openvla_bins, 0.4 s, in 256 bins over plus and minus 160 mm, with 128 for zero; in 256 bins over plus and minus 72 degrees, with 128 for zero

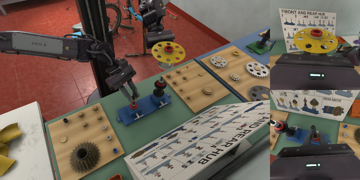R -5 28 640, 51 81 29, -68 58 -45, 26. L 122 -123 612, 24 88 -41, -97 19 -15, 24. Base. Camera 653, 0 -61 -80

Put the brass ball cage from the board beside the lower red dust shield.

128 145 150 128 128 128 3 128 128 128 128 128 128 0 128 128 128
